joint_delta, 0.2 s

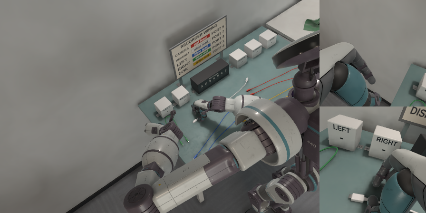R joints 26 10 -48 97 -6 -64 63, 596 136 7, 7 30 -95, 100 -8 4, 11, tips 24 36 133, 26 80 135, 8 54 93. L joints 50 87 -72 130 13 -57 136, 538 425 222, 42 -31 -86, -62 -78 -2, 11, tips 21 -36 153, 23 -80 155, 9 -54 93. Torso joints 553. Base. Camera -343 649 1560, 59 -18 -79, -51 -84 -19

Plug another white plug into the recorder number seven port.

R503500503515505483495501t500499500i500500500m500500500 L500500500500500500500499t500499500m500500500
